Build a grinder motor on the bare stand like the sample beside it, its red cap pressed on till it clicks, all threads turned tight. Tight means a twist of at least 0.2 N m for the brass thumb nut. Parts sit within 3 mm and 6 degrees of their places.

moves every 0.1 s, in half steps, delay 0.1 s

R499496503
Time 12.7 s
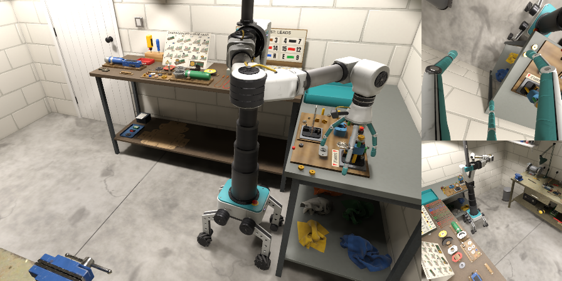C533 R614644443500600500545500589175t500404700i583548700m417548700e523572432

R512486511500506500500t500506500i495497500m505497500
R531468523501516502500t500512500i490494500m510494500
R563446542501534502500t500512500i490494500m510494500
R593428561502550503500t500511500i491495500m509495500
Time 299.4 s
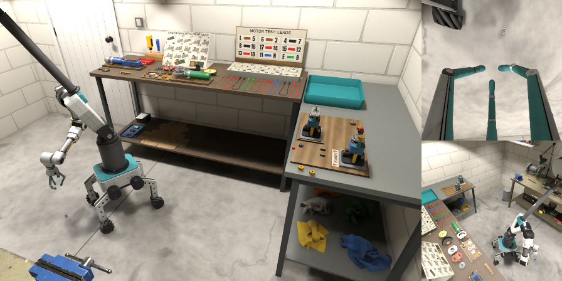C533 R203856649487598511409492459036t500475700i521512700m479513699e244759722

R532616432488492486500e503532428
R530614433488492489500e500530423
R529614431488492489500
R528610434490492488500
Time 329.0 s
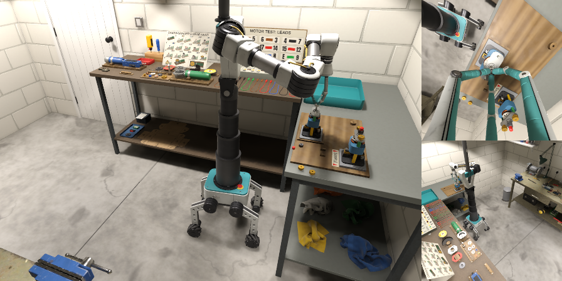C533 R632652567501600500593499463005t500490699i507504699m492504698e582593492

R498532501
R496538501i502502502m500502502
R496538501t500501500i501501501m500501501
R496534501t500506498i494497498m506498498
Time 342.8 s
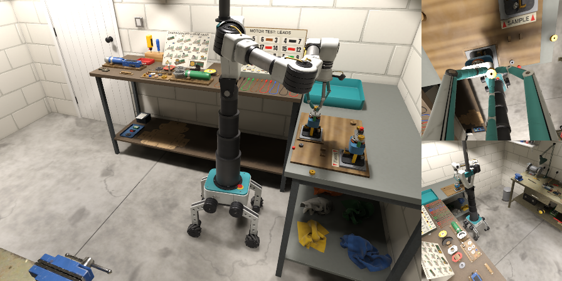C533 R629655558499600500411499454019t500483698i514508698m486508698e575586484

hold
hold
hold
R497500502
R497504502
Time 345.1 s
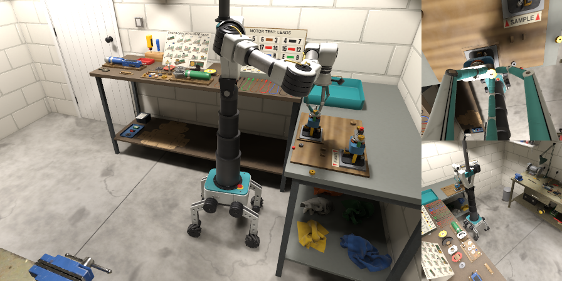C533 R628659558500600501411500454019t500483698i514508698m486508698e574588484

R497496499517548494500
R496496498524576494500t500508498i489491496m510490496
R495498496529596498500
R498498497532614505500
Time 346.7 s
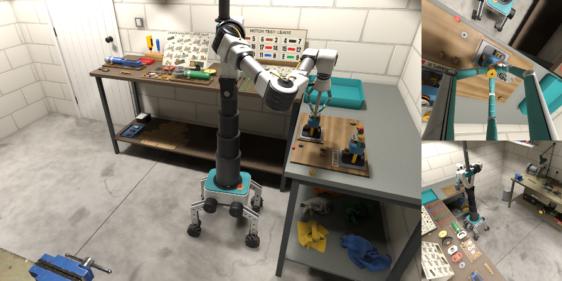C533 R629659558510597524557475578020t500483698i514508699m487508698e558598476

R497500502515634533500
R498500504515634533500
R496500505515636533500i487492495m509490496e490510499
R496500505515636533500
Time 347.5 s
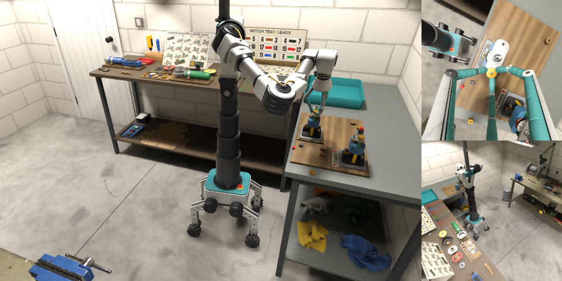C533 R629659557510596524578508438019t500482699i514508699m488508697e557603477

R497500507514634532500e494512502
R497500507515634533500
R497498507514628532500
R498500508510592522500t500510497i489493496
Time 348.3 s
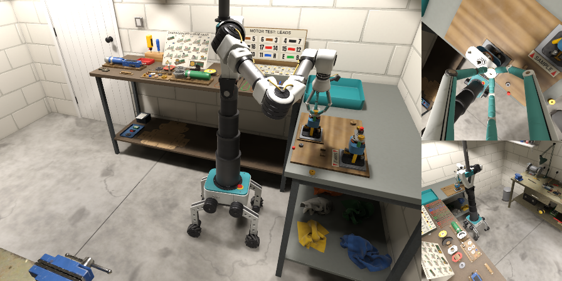C533 R628659557510597523477525406019t500482699i513507698m487508697e556606478

R500496507495456489500t500508498i492495498m506492498
R500492507490410478500t500503499i497498499m502497499
R500492507488374470500t500499500i501500500m500501500
R497494507488364467500t500498500i502499500m500501500
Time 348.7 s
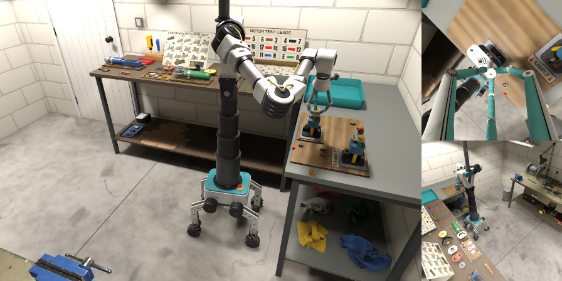C533 R629659557510597523506523403021t500482699i513510698m485508698e557605478

R498496504487362465500i502498500m500501500e492478488
R499498503487364465500
R501498502485364467500
R499498503485364467500m502500499
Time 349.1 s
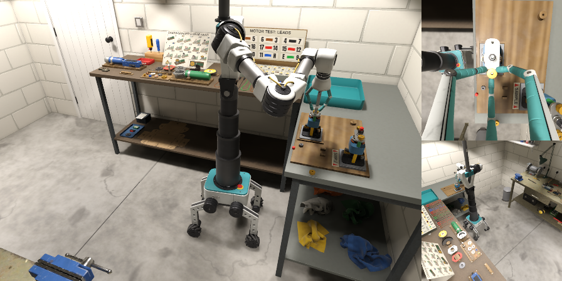C533 R628658558510596525578508437025t500480699i516509699m483509698e557602477

R499496503485364467500m502500499
R497498502485364467500
R498498504485364467500m503500499e497480492
R499498503485364467500m502499499
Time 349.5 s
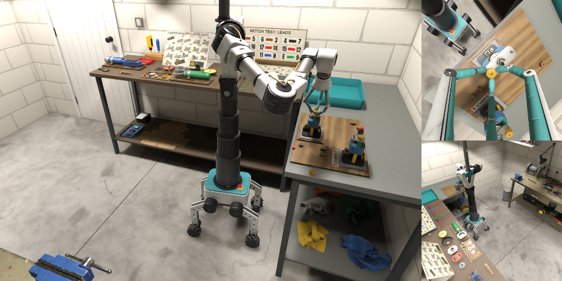C533 R628659558510596524598487512024t500480699i516508699m484510698e557600476

R499498503485364467500m501499500
R498498504485364467500m501499500
R498498504485364467500
R498498504485364467500
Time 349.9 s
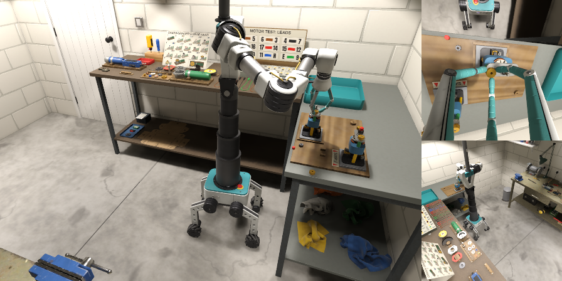C533 R629658558510597524556475579024t500480699i516508699m485509698e558598476

R498498501485364467500m499500500
R499498503485364467500m500501500
R498498501485364467500m500501500e498482494
R498498501485364467500m501500500
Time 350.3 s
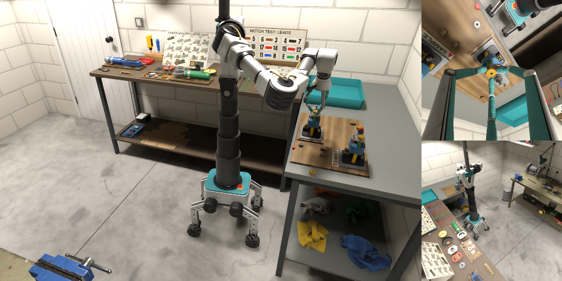C533 R628659558509597524477479595025t500480699i516509699m485509698e558596475

R498498501485364467500
R498496504485364467500
R498496504485364467500
R499498503485364467500
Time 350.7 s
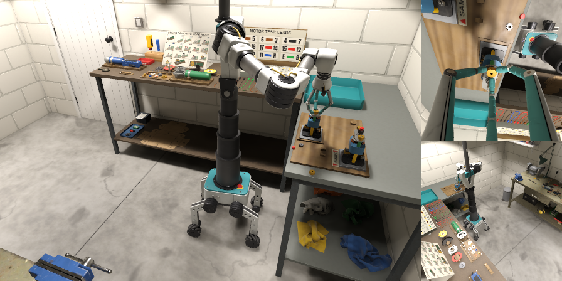C533 R628658558509597524413496550024t500480699i516509699m485509698e558594475

R499498503485364467500i499499499e496484493
R499500503485364467500
R499502503485364467500
R498506504486372468500
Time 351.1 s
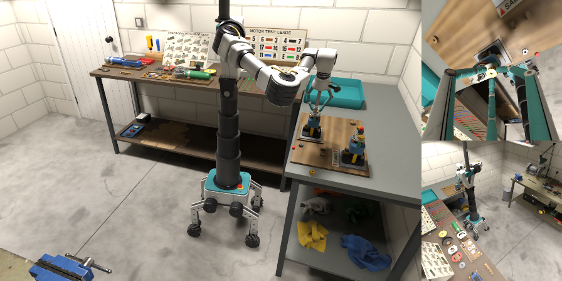C533 R628659558510597523405516472024t500480699i516509698m485509698e559592475

R499504503490408478500
hold
R499498503499484496500i498498500m501499500
hold
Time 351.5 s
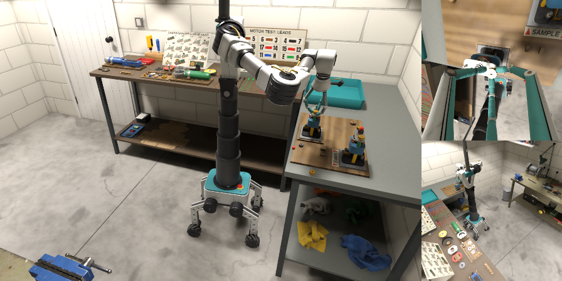C533 R628659558510597523433524430025t500480699i516509698m484509698e559591474

hold
hold
R499498506500502500500t500504501i502501501m497502502
R499500506501504502500
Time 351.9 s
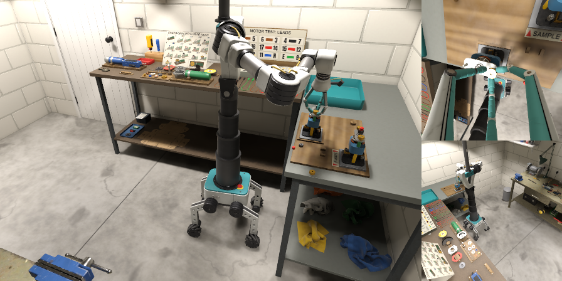C533 R629659558510597524433524430025t500481699i516509699m484509698e558591474

R498500504499508503500t500504500
R499500503502520506500t500502499i496497499m504497499
R498498501504558514500t500505497i491495497m509495497
R498498501511598524500t500503498i493496498m507496498
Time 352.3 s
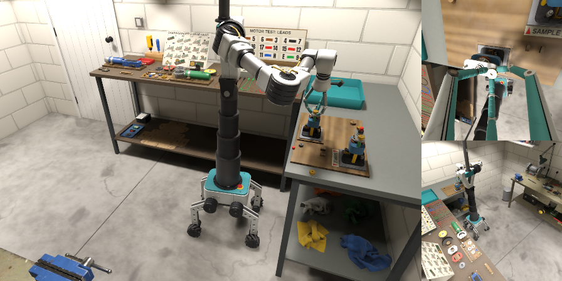C533 R629660558510597524428523435023t500484699i517509699m484509699e559592475

R498496501512628530500t500505498i492497498m506496498e491506497
R499496503515640533500t500506499i491497498m506495498
R498498504514644536500t500508498i489497497m508494497
R498498504514646536500i489496497
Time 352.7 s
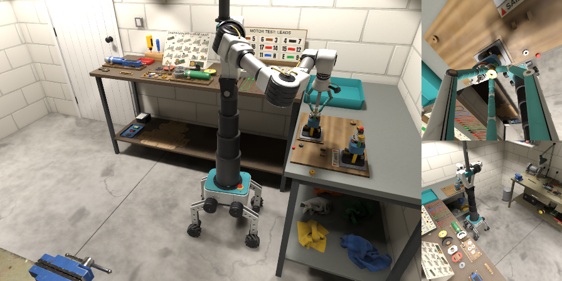C533 R629660558510597524401507512021t500484699i516508699m485508699e558593475

R497498502514646536500
R497498502516644535500t500508498i487495496m510495497e492508498
R497498502516644535500t500509498i486494496m511494496
R496498505516644535500t500510497i485494495m512493495
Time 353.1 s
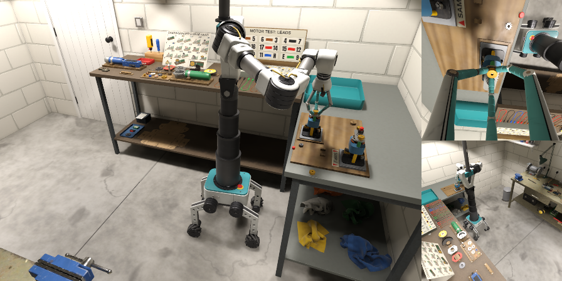C533 R629659558510597524445486582020t500485698i516508699m485508699e558595475

R496498505516644535500t500509497
R496498505516644535500
R496498505517644537500
R497500507517646537500e493510500
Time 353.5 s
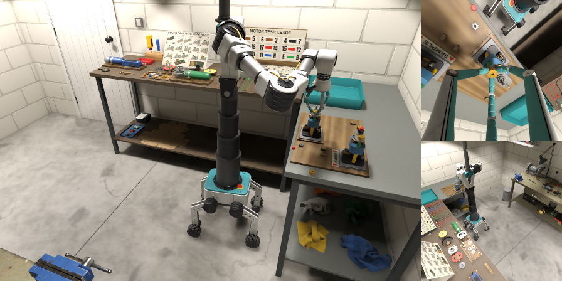C533 R629659557510597524528474593019t500485698i516509699m486508699e557598476

R497500507517646537500
R497498507516644535500
R498498508516644535500
R500500507516644535500t500508498i485492494m510494497
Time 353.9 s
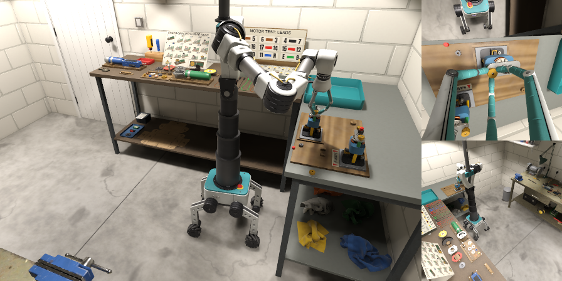C533 R628659557510597524591482536019t500485698i516509700m486507698e557600476

R500500507516644535500
R500498507516644535500e490514499
R500498507516646535500
R500498507516646535500
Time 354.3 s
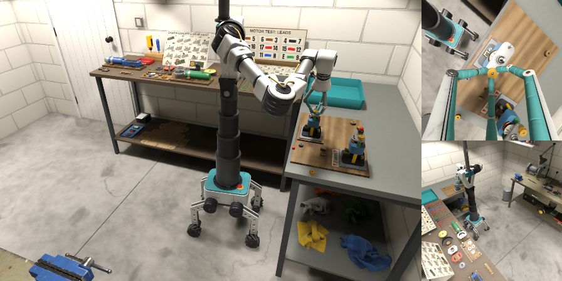C533 R628660557510597524589502454019t500484698i516508699m486506698e557603477

R502498506516646535500
R501498504515644533500e491514501
R501498504515644533500
R501498504514636532500t500510497i486493495m511496497
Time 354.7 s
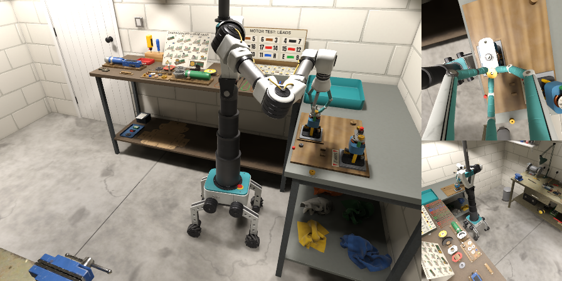C533 R628660558510597523522521405019t500484699i515507699m486506698e557606478

R501498504511598524500
R499498503506554513500
hold
R499500503
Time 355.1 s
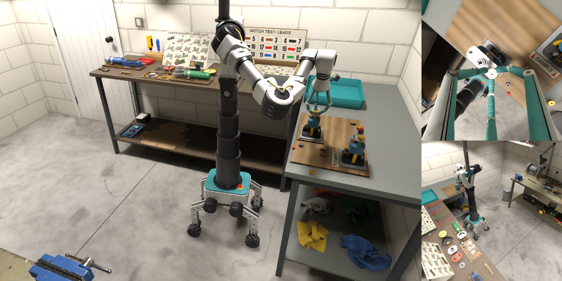C533 R628660558510597523477525406019t500484699i515507698m486507698e557608479

hold
hold
R499496503497454488500t500505499i493496498m506497499
R499492503493410478500t500499500i500500501m501500500
R499492503488376470500i501500500m500501500e494476487
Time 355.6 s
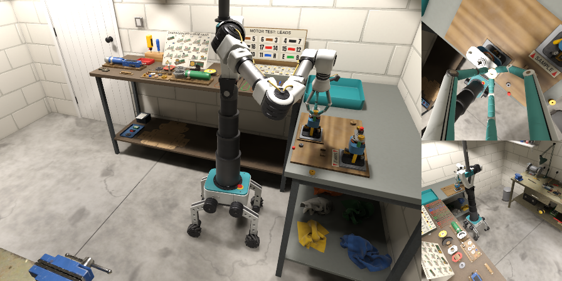C533 R628659558510597524490525404020t500484699i515508698m484507699e556607479

R499492503486368468500t500498500i502500500m500502500e497474488
R499494503485366467500t500498500i502500499m499502499e494478487
R498498501485364467500t500498500
R499498503485364467500
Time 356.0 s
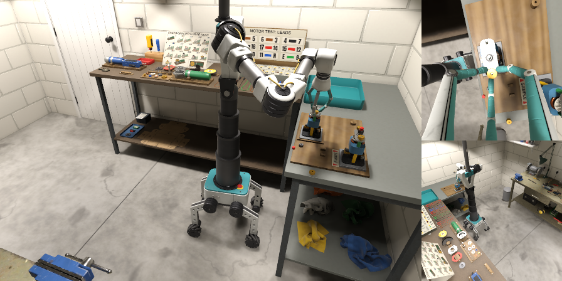C533 R629659558510597524563512424025t500481699i517509699m482509699e557603477

R499498503485364467500
R499498503485364467500
R499498503485364467500t500499500
R497498502485364467500m500501501e497480492
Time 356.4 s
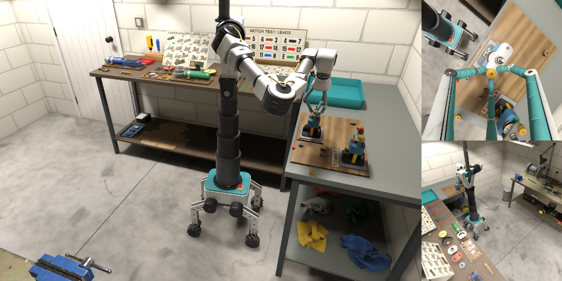C533 R629659558510596524599491492027t500480699i518509698m482509698e557601477

R498498504486364468500t500499500
R499496503485364467500t500499500i501501501m499501501
R499498503485364467500t500499500
R498498501485364467500i501501501m499501500
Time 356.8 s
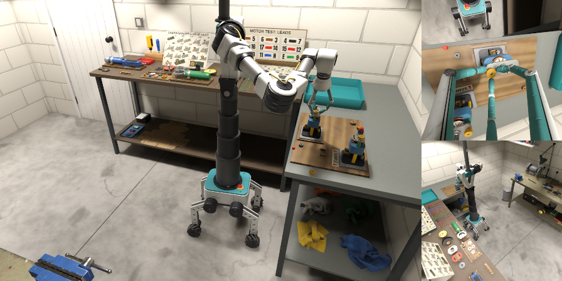C533 R629659558510596524571476566029t500479699i519510699m482510699e557599476

R498498504485364467500i500501500
R498498504485364467500
R498498504485364467500e498482494
R499498503485364467500
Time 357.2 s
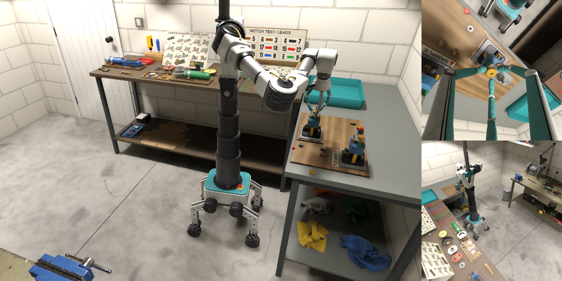C533 R629659558510597524497476597030t500479699i519511699m481511699e558597476

R498496501485364467500
R498498501485364467500
R499498503485364467500
R498498504485364467500
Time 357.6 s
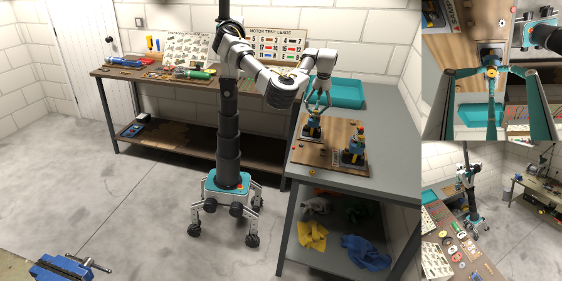C533 R629659558509597524425491566030t500479699i519511699m481511699e558595475

R498498504485364467500e497484495
R498498504485364467500
R498498501485364467500
R499502503487364465500
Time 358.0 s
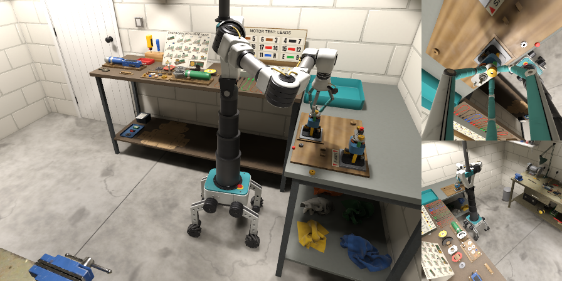C533 R628659558510597523401512492030t500479699i519511699m481511699e559592475

R499504503486372468500
R498504504490408478500
hold
hold
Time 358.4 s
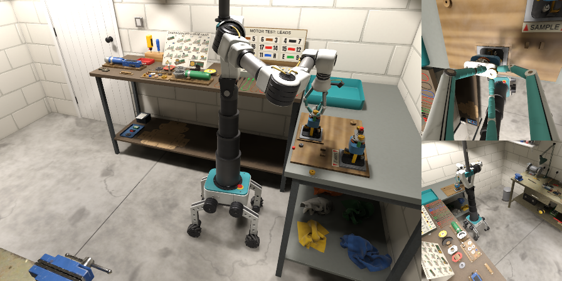C533 R629660558510597523431524432030t500479699i519511699m481511699e559592475

hold
hold
R498498501500502500500t500502500i498499500m502499500
R498498501500504500500t500504500i496498500m504498500
R499498503501508502500
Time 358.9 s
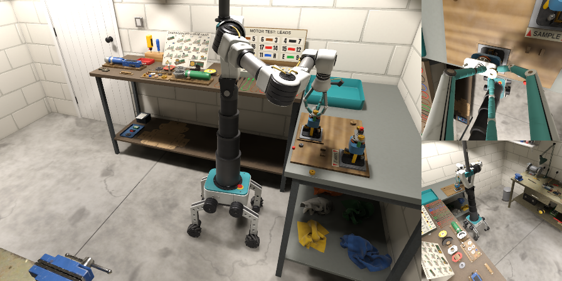C533 R628660558510597523433524430028t500480699i518510699m482510699e558592475

R499498503503520505500t500504500i496498500m504498500
R499498503507558514500t500501500i499500500m501500500
R499498503511598524500t500504499i494496498m505497498e493504497
R497500502512628530500t500508497i488494496m510493496
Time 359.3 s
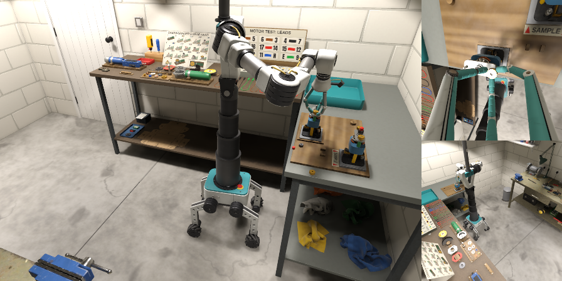C533 R629660558510597524420522445023t500482699i516509700m485510699e558593475

R498498504513640535500t500506498i489496497m509494497
R498498504514644536500i489498497m508493497
R498498504514646536500
R498498504516646535500t500506498i487498496m509492496e496506501
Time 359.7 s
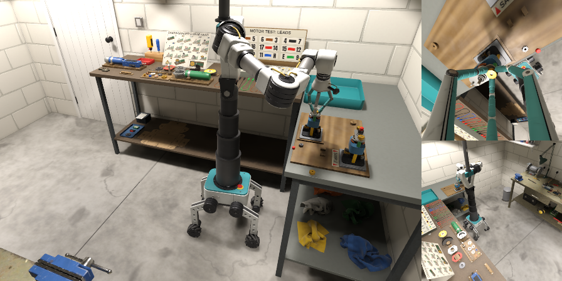C533 R629660558510597523403504522020t500484699i516507699m486509699e558595475

R499498506516644535500t500507498i486498496m511491495
R499496506516644535500t500506499i488499497m510492496
R499496506516644535500t500506498i486499496m511491495
R499496506516646535500t500508497i484498495m513490494
